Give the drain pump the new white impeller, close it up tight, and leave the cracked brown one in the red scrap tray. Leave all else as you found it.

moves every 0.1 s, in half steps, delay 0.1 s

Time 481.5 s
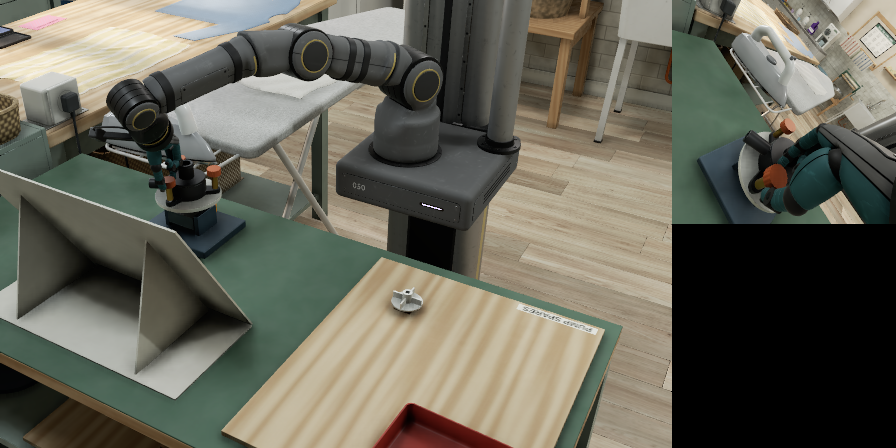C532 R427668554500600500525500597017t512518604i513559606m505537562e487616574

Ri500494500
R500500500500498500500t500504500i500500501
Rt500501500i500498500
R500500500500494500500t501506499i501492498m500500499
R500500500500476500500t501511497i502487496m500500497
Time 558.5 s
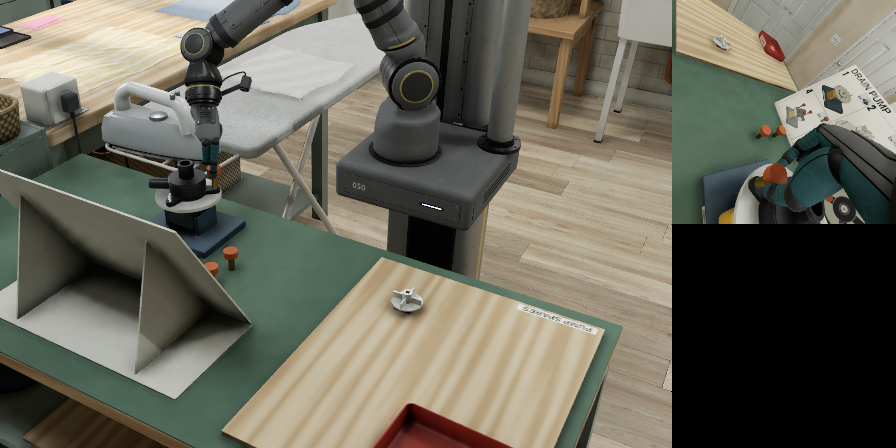C532 R446669566499600500519501402011t512523604i514555605m505538553e508582603

R500500500501366498500
R500500500501366498500
R500498500501370498500
R500498500500390500500
R500498500500416500500
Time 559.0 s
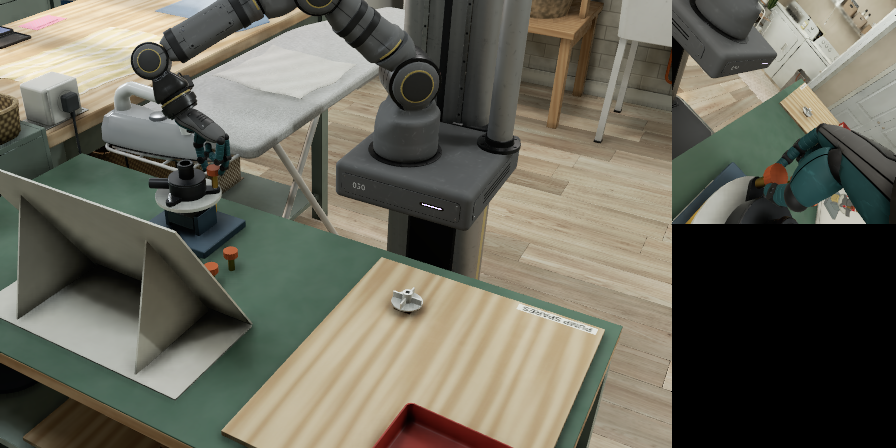C532 R446669566500600500595500469011t512523604i514555605m505538553e490596596

R500500500500452500500
hold
hold
hold
Rt502509498i501489497
R500498500500506500500t500503499i500497499
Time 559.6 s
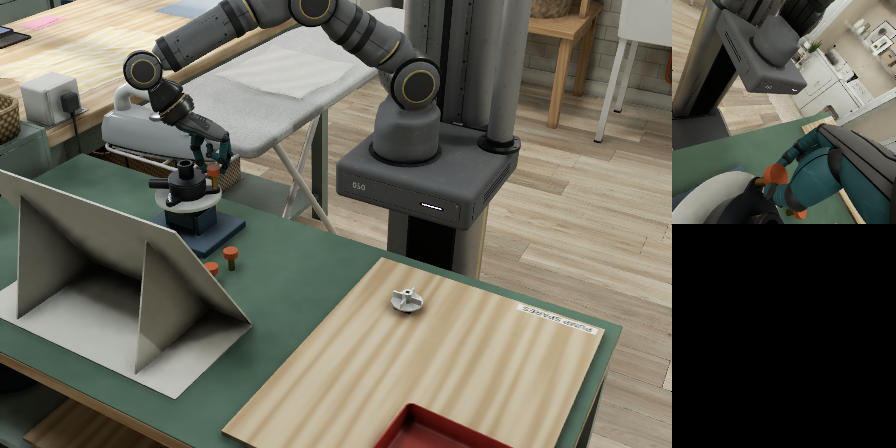C532 R446669566500600500599500489011t512523604i514555605m505538553e489599594

R500498500500524500500t500499500i500501500
R498500499500548500500t500499500i500502500
R498500499500582500500t500498500i500502500
R500500500500610500500t500498500i500502500
R499498502500628500500t500497500i500502500
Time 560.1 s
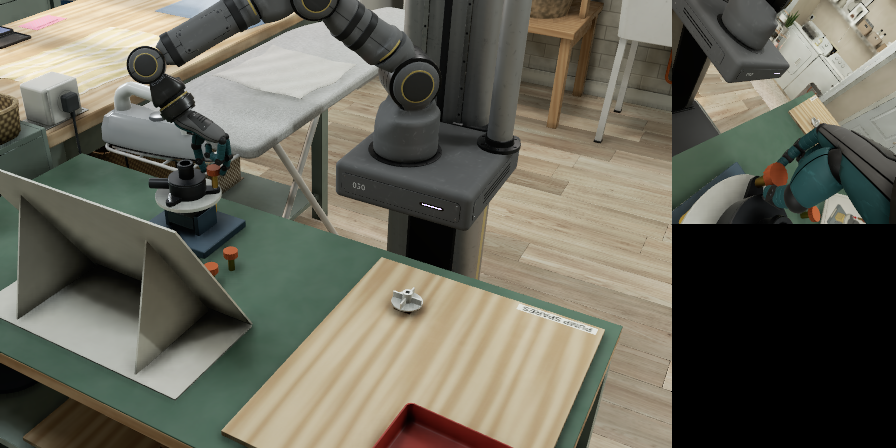C532 R446669566500600500587501451015t511521604i513558605m505538553e492594598

R500498500498634499500
R498498499498636499500t501498500i500501500m500499504
R500498500498638499500t501499500m500498506
R499498502500638500500m500499506
R500498500500636500500m500500505
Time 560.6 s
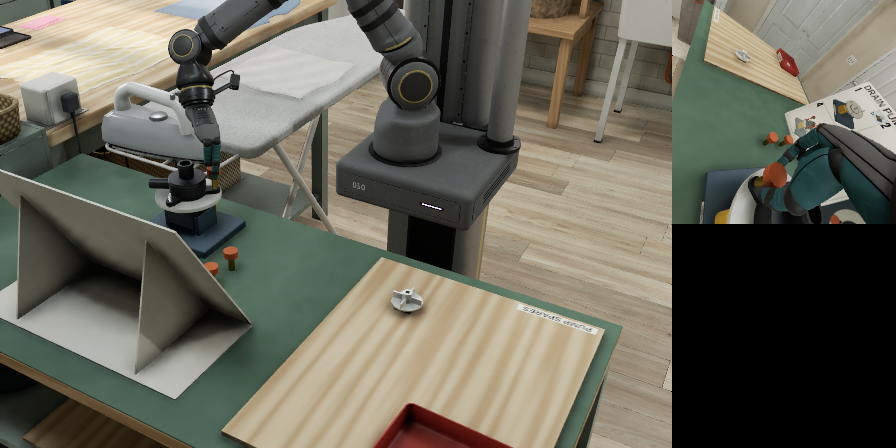C532 R446669566500600500516500401017t512519604i513560605m505536557e503584603

R500500500500634500500m500501504
R500500500499630502500i499500500
R499500502499606502500m500500502
R500498500499578502500
R500498500500556500500
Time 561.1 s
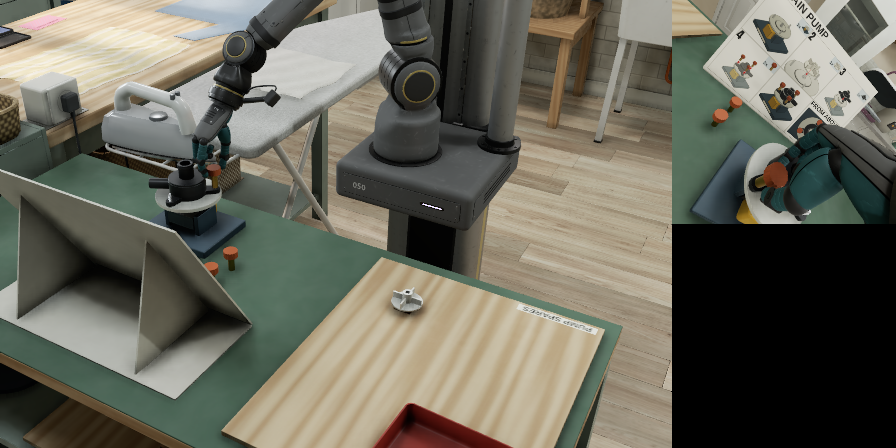C532 R446669566500600500428500431017t512518604i512560606m505536562e524576604

R498500499500548500500
R500500500502546501500
R499500497500546500500
R499500497500546500500
R499500497500546500500
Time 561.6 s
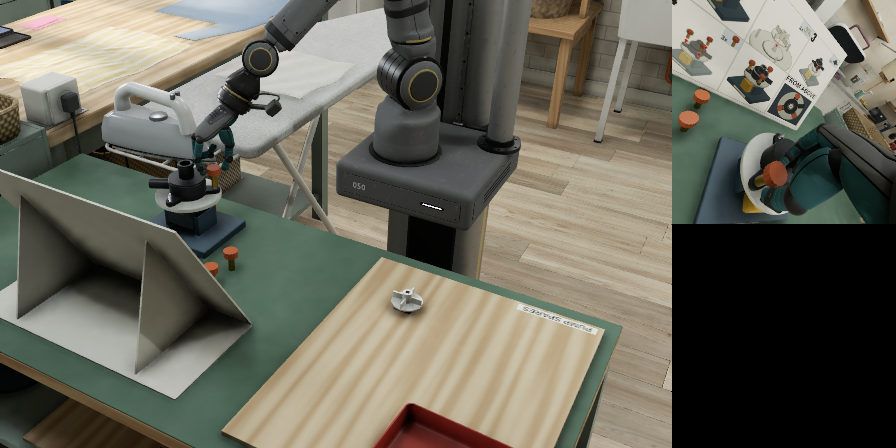C532 R446669566500600500409500459017t512518604i512560606m505536562e527575603

R498500499500544500500
R497498501500544500500
R495498502500544500500
R496498500500548500500
R497500501502572501500
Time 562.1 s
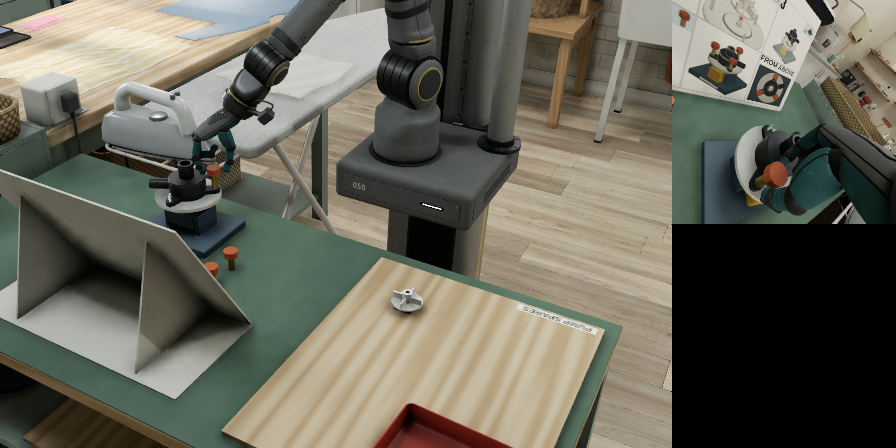C532 R446669566501600500400501491017t512518604i512560606m505536562e528576601

R498500499502600501500
R498498499501624503500
R498498499499634502500
R501500498500638500500
R501500498501638498500
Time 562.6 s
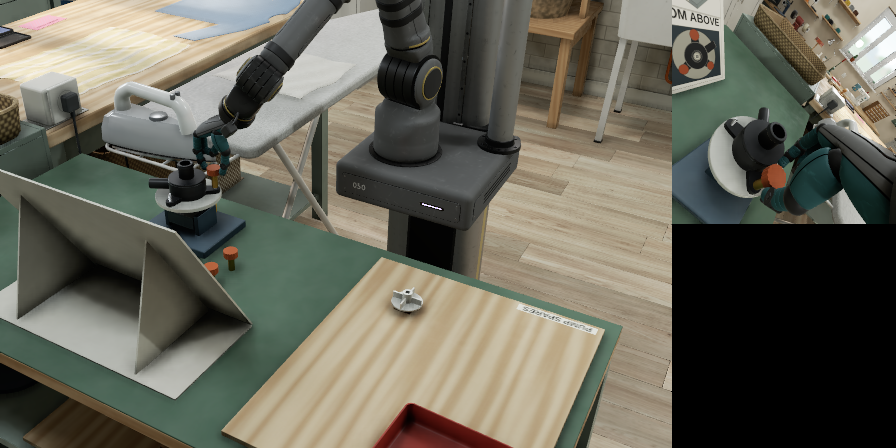C532 R446668566499600499427500568017t512518604i512560606m505536562e520579590

R502502496501638498500
R501502498501636498500
R501502498500636500500
R501500498501632498500
R501500498499616497500
